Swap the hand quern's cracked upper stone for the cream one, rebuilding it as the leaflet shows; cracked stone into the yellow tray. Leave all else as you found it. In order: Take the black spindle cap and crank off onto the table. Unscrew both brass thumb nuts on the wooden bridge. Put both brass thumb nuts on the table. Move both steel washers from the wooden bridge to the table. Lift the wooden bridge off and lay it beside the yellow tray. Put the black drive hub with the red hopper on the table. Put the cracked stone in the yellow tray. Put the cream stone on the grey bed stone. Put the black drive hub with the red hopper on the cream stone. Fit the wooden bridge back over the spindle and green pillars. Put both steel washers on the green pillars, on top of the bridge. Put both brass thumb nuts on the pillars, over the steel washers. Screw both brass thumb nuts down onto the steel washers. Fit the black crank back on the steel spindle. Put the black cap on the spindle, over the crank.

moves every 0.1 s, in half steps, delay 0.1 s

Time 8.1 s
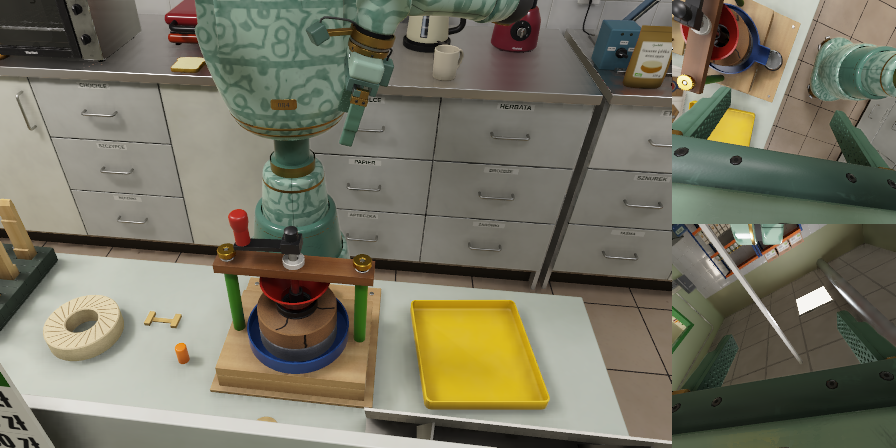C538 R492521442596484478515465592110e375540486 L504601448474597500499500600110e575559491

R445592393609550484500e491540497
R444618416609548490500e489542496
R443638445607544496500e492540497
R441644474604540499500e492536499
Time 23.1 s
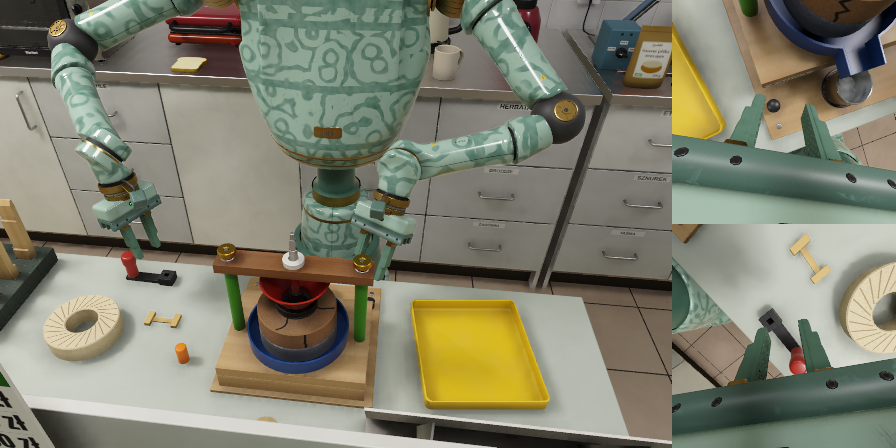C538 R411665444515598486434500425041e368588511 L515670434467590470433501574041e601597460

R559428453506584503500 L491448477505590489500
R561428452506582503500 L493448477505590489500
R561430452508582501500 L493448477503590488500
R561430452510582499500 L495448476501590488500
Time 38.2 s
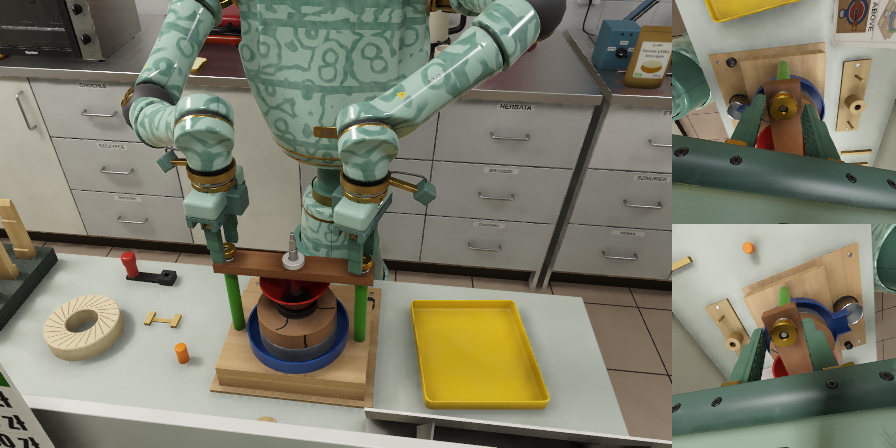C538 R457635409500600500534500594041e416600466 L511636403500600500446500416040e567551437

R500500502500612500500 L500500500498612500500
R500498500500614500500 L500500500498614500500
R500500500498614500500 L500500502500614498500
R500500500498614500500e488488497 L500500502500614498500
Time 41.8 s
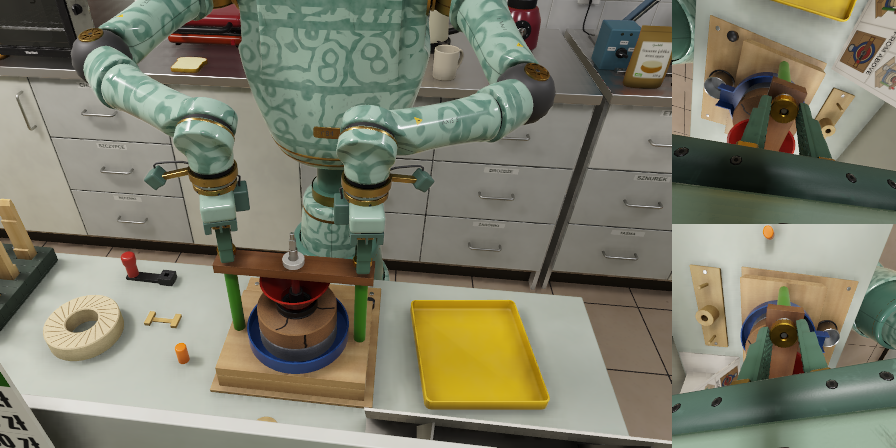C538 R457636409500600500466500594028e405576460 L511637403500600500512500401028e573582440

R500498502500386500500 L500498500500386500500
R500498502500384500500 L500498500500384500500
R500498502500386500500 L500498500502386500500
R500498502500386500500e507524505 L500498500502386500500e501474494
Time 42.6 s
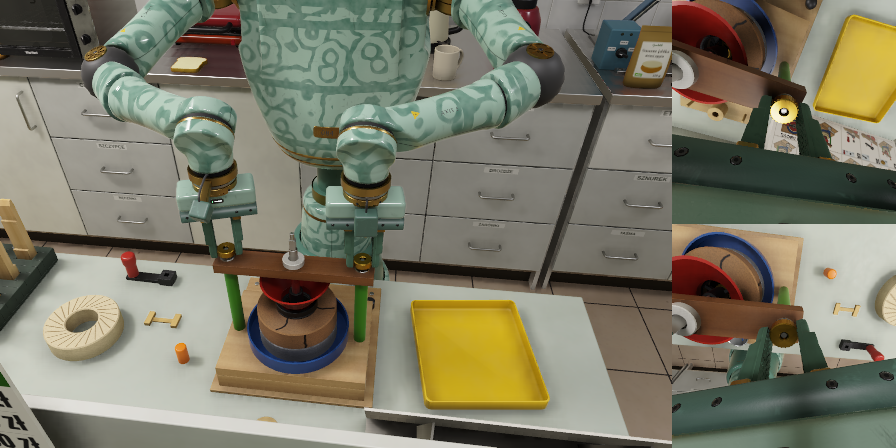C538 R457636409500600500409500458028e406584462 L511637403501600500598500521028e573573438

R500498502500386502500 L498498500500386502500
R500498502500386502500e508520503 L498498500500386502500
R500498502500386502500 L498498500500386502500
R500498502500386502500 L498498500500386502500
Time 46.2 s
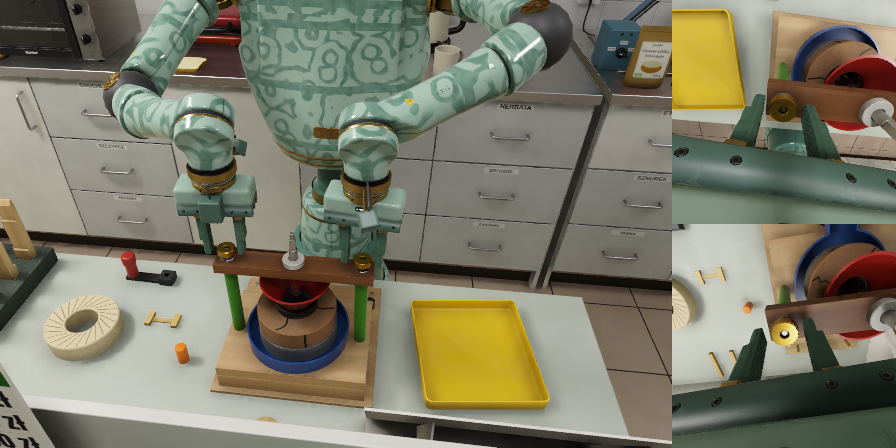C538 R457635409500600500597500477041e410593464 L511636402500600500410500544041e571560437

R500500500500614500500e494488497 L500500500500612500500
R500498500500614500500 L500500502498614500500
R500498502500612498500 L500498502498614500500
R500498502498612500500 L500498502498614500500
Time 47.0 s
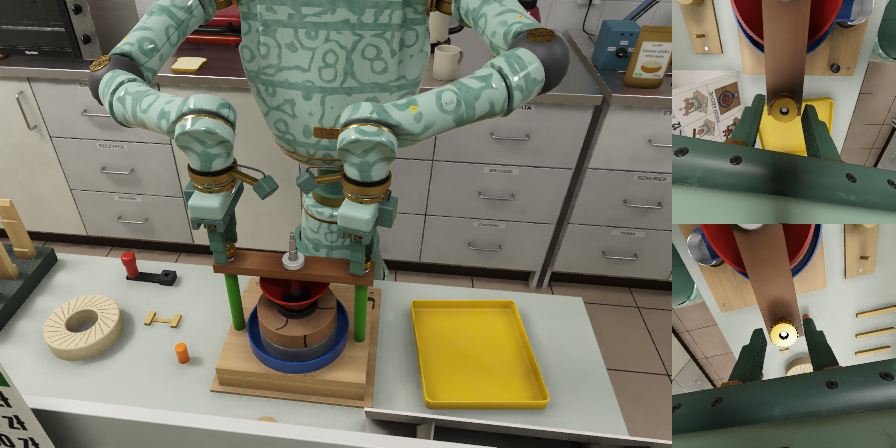C538 R457635409500600500468500405041e407585462 L511636402500600500552500585041e573570438

R500498502500614498500e496488498 L502502502498614500500
R500498502500614498500 L500500502500614500500
R500500502500614500500 L500500500498612500500
R500500500500614500500 L500500500498612500500
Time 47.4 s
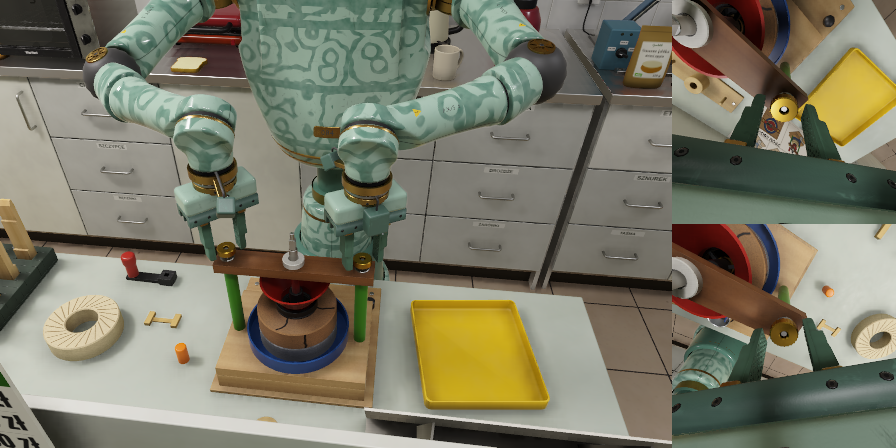C538 R457635409500600500408500461041e406582461 L511636403500600501598500518041e573575439

R500500500498614500500 L500500502498614498500
R500498502498612500500 L500500502498614498500
R500498502500612498500 L500500502500614500500
R500498502500614498500 L500500500500614500500
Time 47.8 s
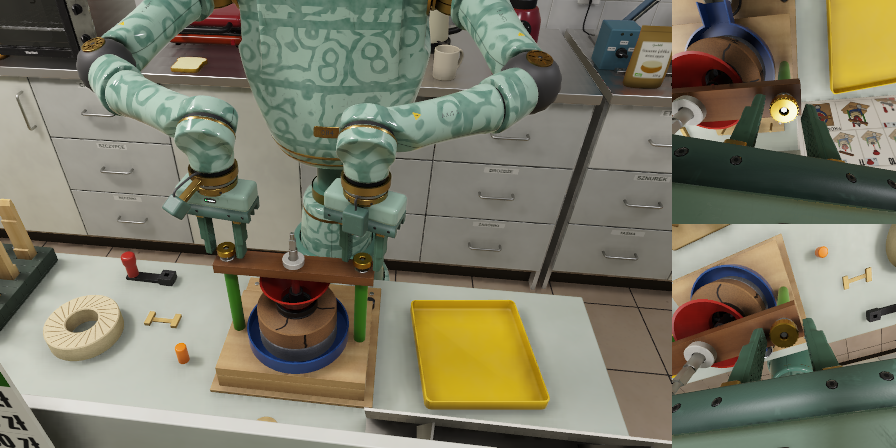C538 R457635409499600500409500541041e405578460 L511637403500600500580500439041e573579440

R500500500500614500500 L500500500500614500500
R500500500500614500500 L500500502498612500500
R502498502500588500500 L500500502498588500500
R500500502500544500500 L500498500500544500500
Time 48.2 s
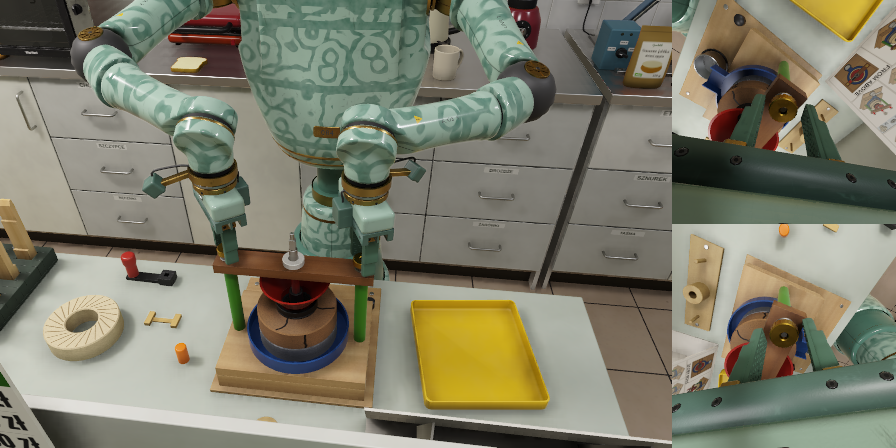C538 R457635409500600500468499595041e405574459 L511637403500600500510500401041e572583441

L498498502500512500500
hold
R500498502500500500460 L500500502500500500460
hold
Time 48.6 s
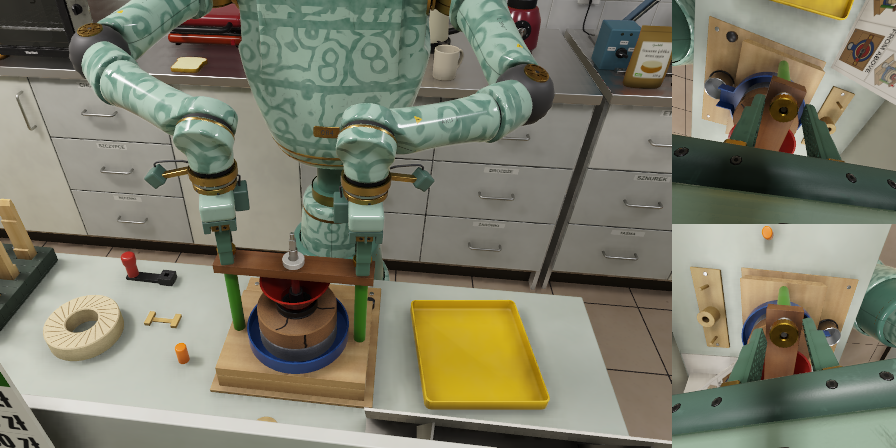C538 R457635409500600501479499598040e405573459 L511637403500600500499500400041e572583441

hold
hold
R500498502500474500500e500512502 L500498500500474500500
R500498502500430500500 L500498500500430500500
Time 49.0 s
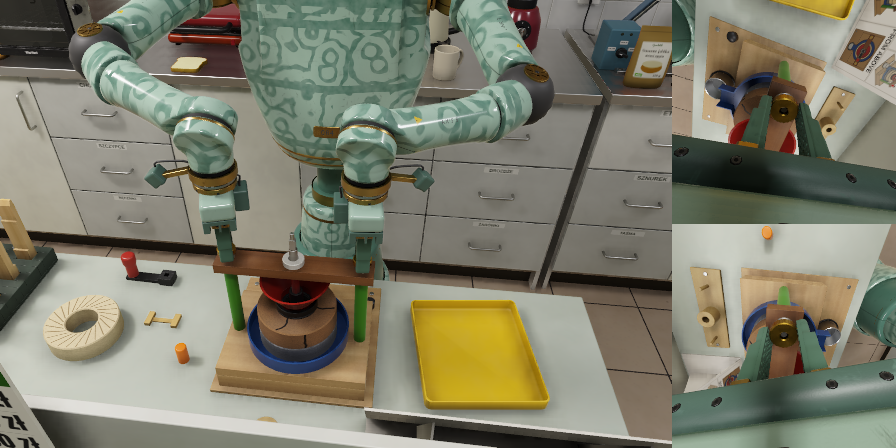C538 R457635409500600501477499597028e405574460 L511637403500600500501500400027e572583441

R500498502500398500500 L500498500500398500500
R500498502500388500500 L500498500500388500500e503474494
R500498502500386500500 L500498500502386500500
R500498500500386500500 L500498500502386500500
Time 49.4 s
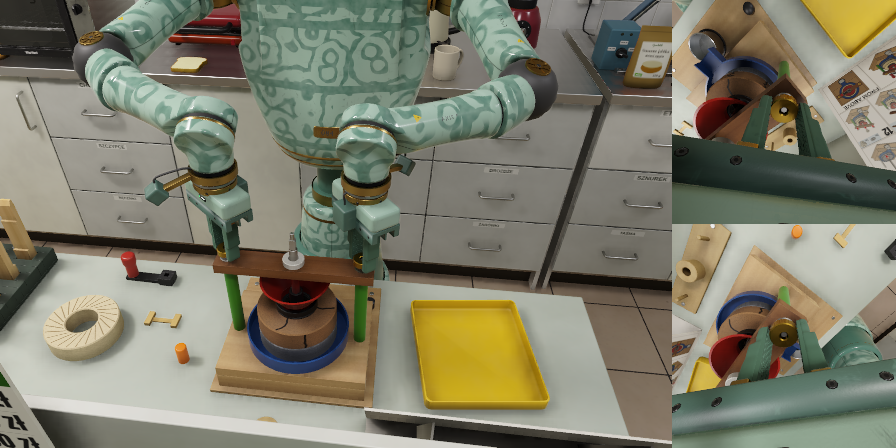C538 R457635409500600500418500558028e405578460 L511637403500600500567500426027e573578439

R500498500500386500500 L500498500500386502500
R500498500500386500500 L500498500500386502500
R500498502500386500500e505524505 L500498500502386502500
R500498502500386500500 L498498500500386502500
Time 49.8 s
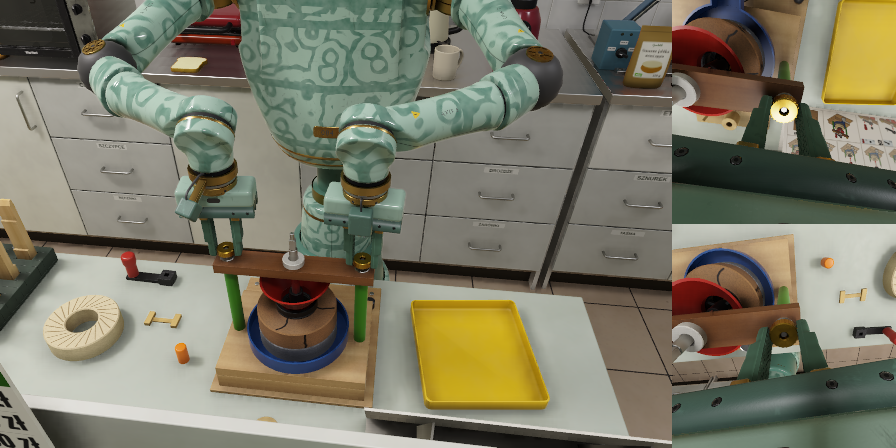C538 R457635409500600500402500478028e406582461 L511637403501600500600499500027e573574438

R500498502502386502500 L498498500500386502500
R500498502500386502500 L498498500500386502500
R500498502500386502500 L498498500500386502500
R500498502500386502500 L498498500500386502500
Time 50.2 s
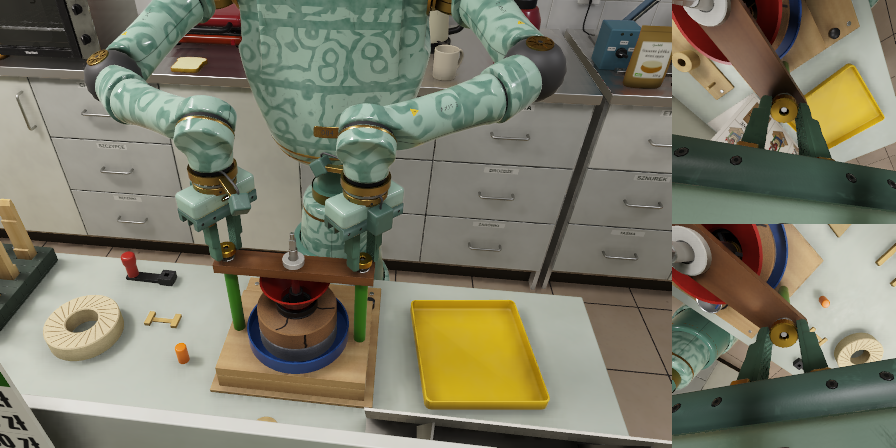C538 R457635409500600500451500413028e407586462 L511637403501600500567499574027e573570438

R500498502500386502500e510522503 L498498500500386502500
R500498502500386502500 L498498500500386502500
R500498502500386502500 L498498500498386502500e498474496
R500498502500386502500 L498498500498386502500
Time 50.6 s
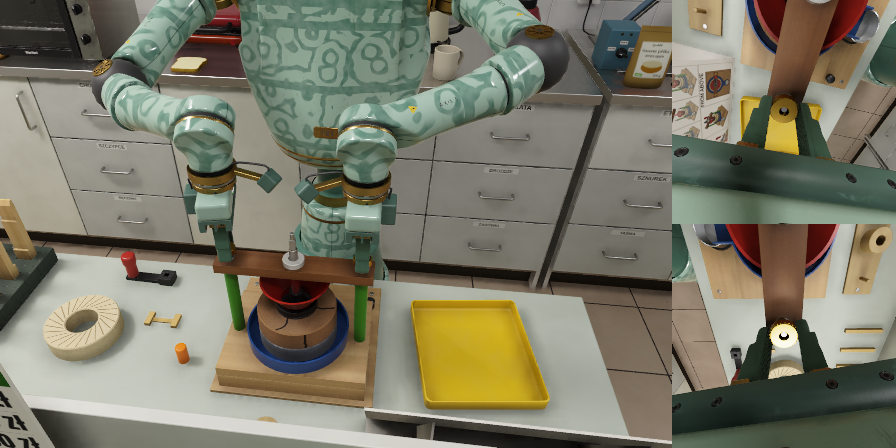C538 R457635409501600500532499405028e408590463 L512636403501600500490500599027e572566437

R500498502500386502500 L498498500498386502500
R500498502500386502500 L498498500498386502500
R500498502500386502500e513518505 L498498500498386502500
R498496502500386502500 L498496498498386502500
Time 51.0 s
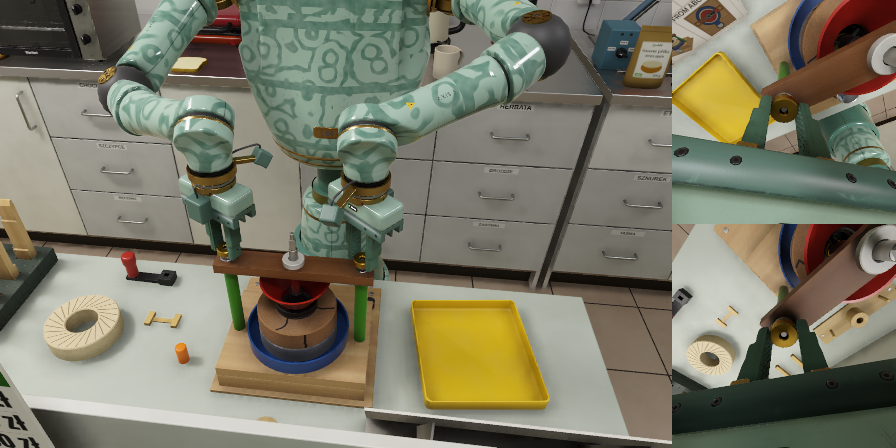C538 R458635409501600500591499460028e410594464 L511636403501600500419500559027e571561437

R498496502500386502500 L498496498498388502500
R498494502500386502500 L498494498498386502500
R498494502500386502500e514516502 L498494498498386502500e490466499
R498492502500386502500 L498492500498386500500
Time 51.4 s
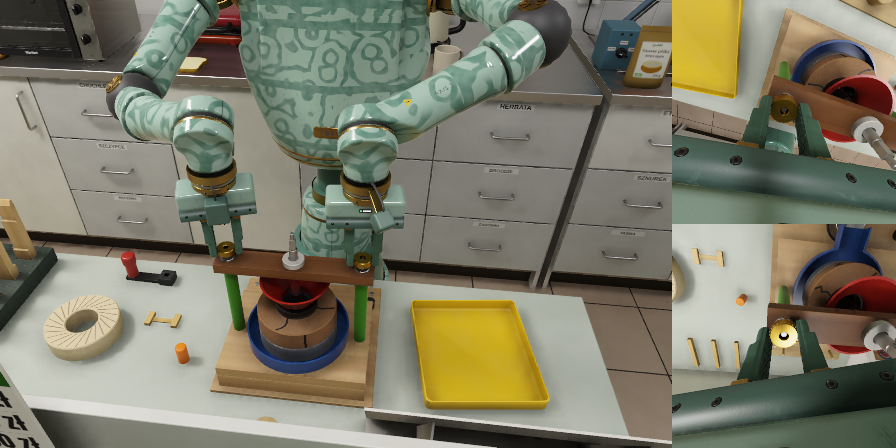C538 R458635409501600500591499541028e413597465 L511636403500600501402501480027e569555436

R498492502500386502500 L498492500498386500500
R498490502500386502500 L498490500498386500500
R498490502500410502500e514508502 L500490500498412500500
R498490502500454502500 L500490500498456500500
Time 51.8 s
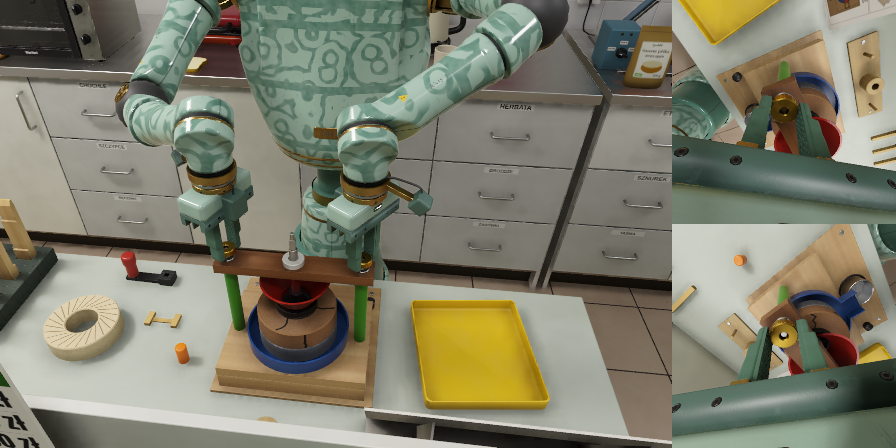C538 R458635409501600501533499595028e416600466 L511636403501600501448501415027e567550437

hold
hold
R498490502500502502512 L500490500498502500513
hold
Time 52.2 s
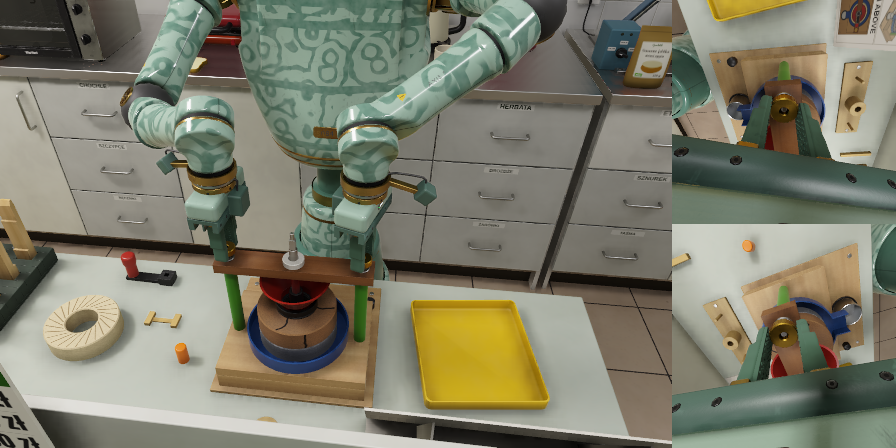C538 R458635409501600501521499598029e416601466 L511636403500600501458501409027e567549437

hold
L498500502500500500500
R500500500500508500500 L500500500500508500500
R500500500498546500500 L500500500500546500500
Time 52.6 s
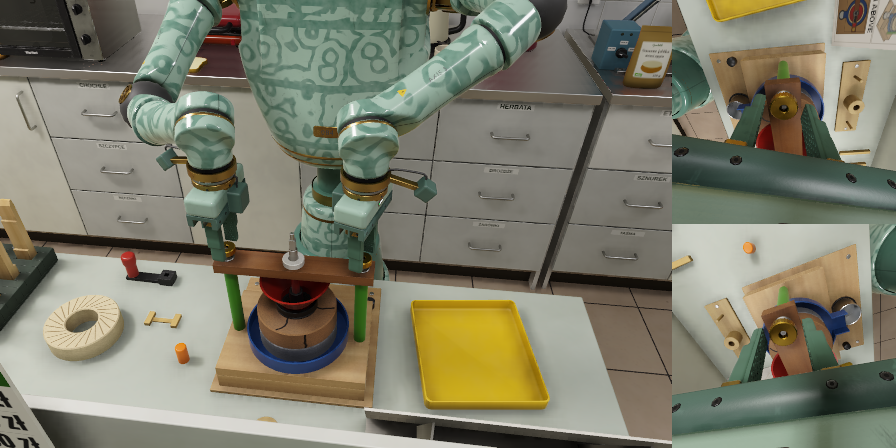C538 R457634409500600501522499597040e416600466 L511635402500600500457500410040e567549437

R500500502498588500500 L500500502500588500500
R500498502500610500500 L500500502500610500500
R500500502500614500500e487486495 L500500502500614500500
R500500500498614500500 L500500500498614500500
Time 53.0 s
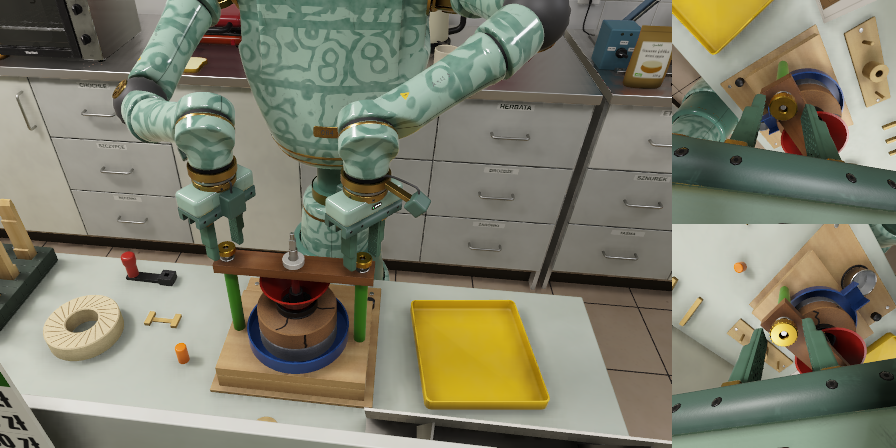C538 R457634409500600500576500565040e413596465 L511635403500600500412500453040e570555436

R502500502498612498500 L500500500498614500500
R500498500498614498500 L500500502500614498500
R500498500500614500500 L500500502500612498500e504516502
R500500500500614500500 L500500500500612500500
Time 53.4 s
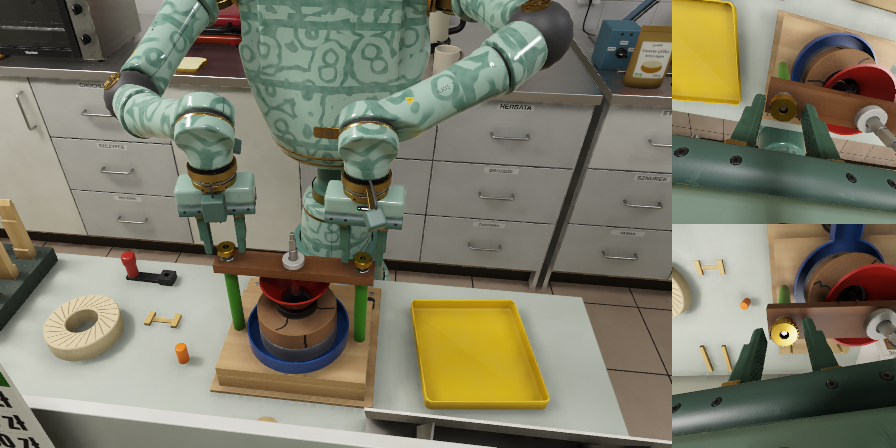C538 R457634409500600500599500487040e410593464 L511635403500600500406500534040e571560437

R500500502500614500500 L500500500498614500500
R500500502500614500500e492488497 L500500502498614500500
R500498502500612500500 L500498502498614500500
R500498500498612498500 L500500500500614498500
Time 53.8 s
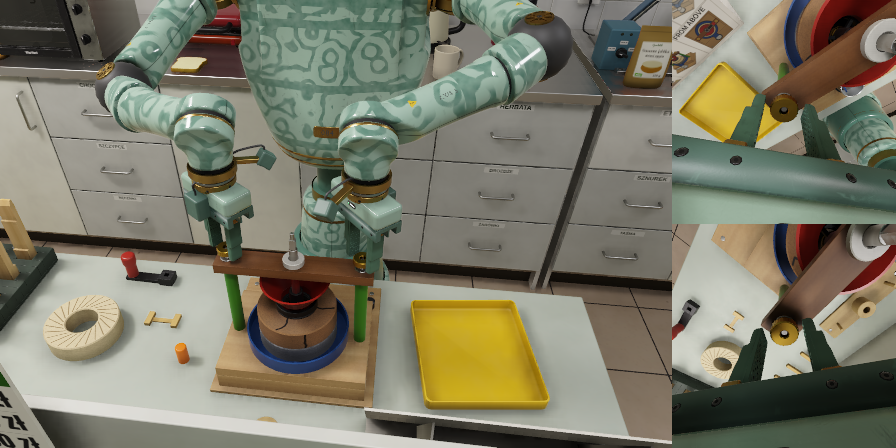C538 R457635409500600500557500418040e409590463 L511636403500600500462500593040e573565437

R500498500498614500500 L500500500500614498500
R500500502500614500500 L500500502500614500500
R500500500500614500500 L500500502498612500500
R500500500500614498500 L500500500498612500500
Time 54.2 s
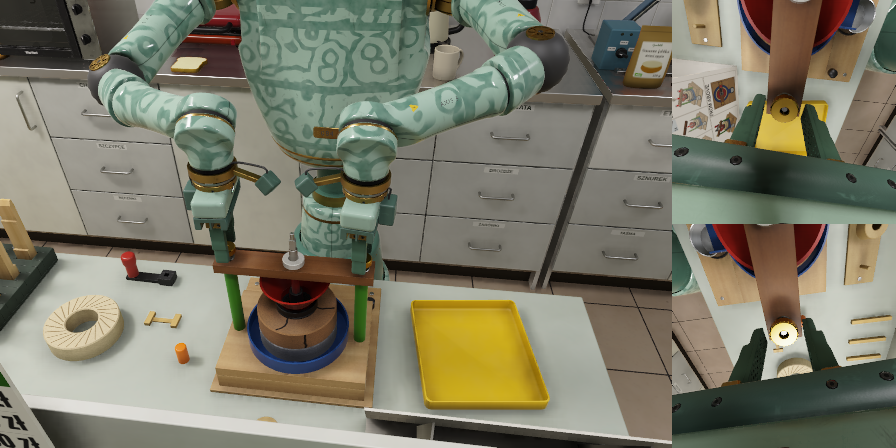C538 R457635409500600500478500402040e407585462 L511636403500600501543500590040e573570438

R500498502500614498500e496488498 L500500502498614500500
R500498502500612500500 L500500502500614500500
R502500502500612500500 L500500500498614498500
R502500500500614500500 L500500500498614500500
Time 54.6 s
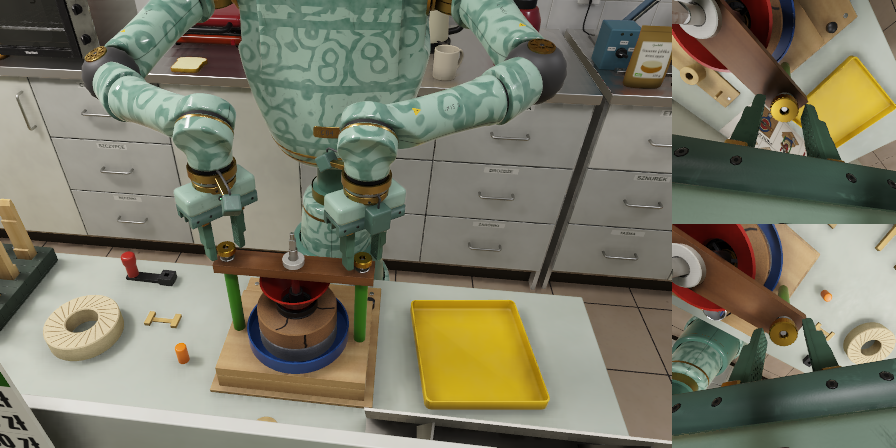C538 R457635409500600500418500442040e406583461 L511636403500600501592500538040e573573438

R500498500500614500500 L500500502498614500500
R498498502500614500500 L500500502500612500500
R500500502498614500500 L500500502500614498500
R500500502498614500500 L500500500498614500500e498512502
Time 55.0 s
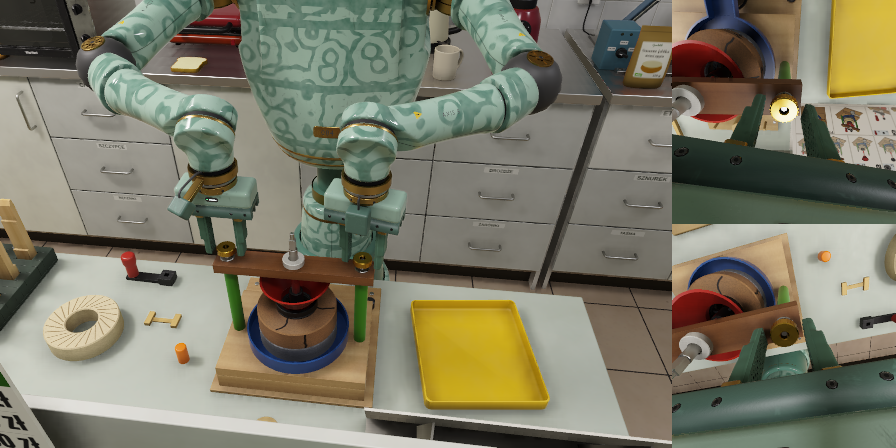C538 R457635409499600500405499532040e405577460 L511636403500600501586500448040e573579439

R500498500500614498500 L500500500498614500500
R500498500500614498500 L500500502500614500500
R500500502500606500500 L500500502500606500500
R500500502500566500500 L500500500500566500500
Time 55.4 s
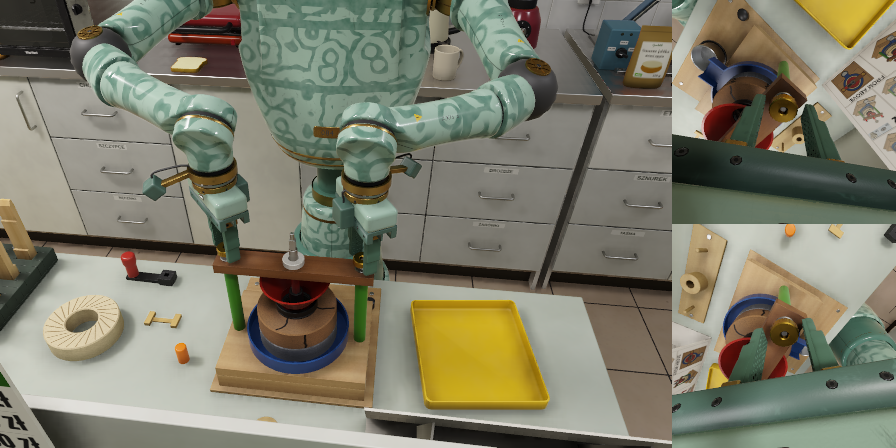C538 R457635409500600500460500592040e405573459 L511636403500600500519500402040e572582440

R500500502500524500500 L500498500498526500500
R500498500
R500498500500500500460 L500500502500500500460
hold
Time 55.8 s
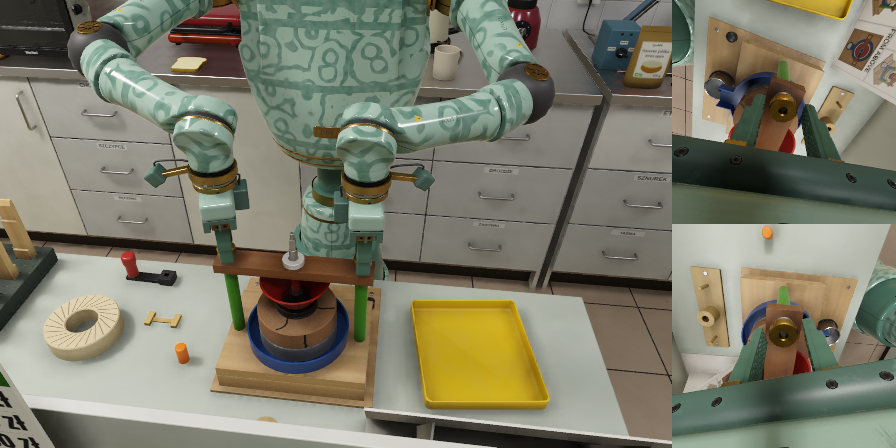C538 R457635409500600501479499598039e405573459 L511636402500600500499500400038e572583440

hold
hold
R500500502500492500500 L500500500500492500500
R500500502500454500500 L500500500500452500500
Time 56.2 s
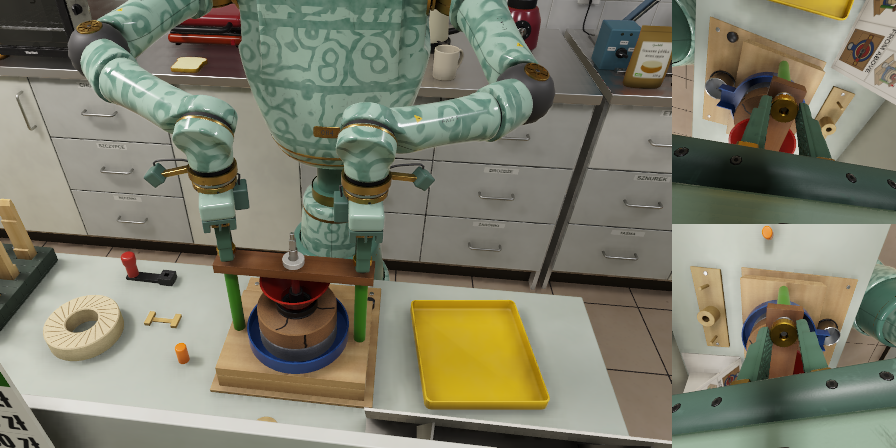C538 R457635409500600501478499598028e405573459 L511636403500600500499500400027e572582440

R500500502500412500500e500522504 L500500500500410500500
R500498502500390500500 L500500500500390500500
R500498502500386500500 L500500500502386500500
R500498502500386500500 L500500500502386500500
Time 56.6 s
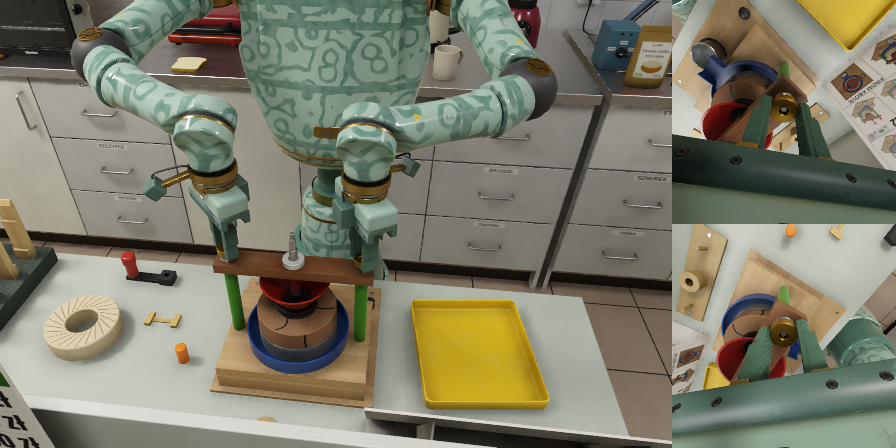C538 R457635409500600500425500566028e405577460 L511636403500600500559500419027e573579440

R500500500500386500500 L500498500502386502500
R500500500500386500500 L500498500502386502500
R500500500500386500500e505524505 L500498500502386502500
R500500500500386500500 L498498500500386502500
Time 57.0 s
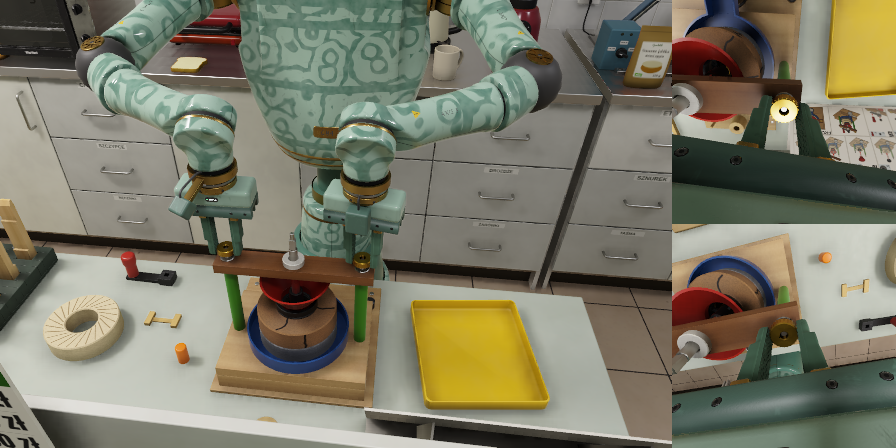C538 R457635409500600500401500489028e406581461 L511636403501600500599499489027e573575439

R500500502500386500500 L498498500500386502500
R500500502500386502500 L500498500500386502500
R500498500500386502500 L500498500500386502500
R500498500500386500500e508522503 L498498500500386502500
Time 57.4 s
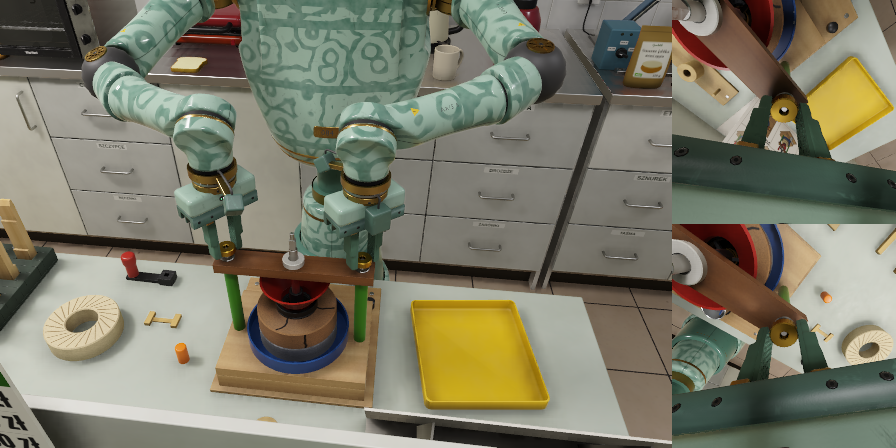C538 R457635409500600500442500418028e406584462 L511636403500600500574500567027e573571438

R500500500500386500500 L498498500500386502500
R500500502500386500500 L498498500500386500500
R500498502500386502500 L498498500500386500500e496472497
R500498500500386502500 L498498500500386502500
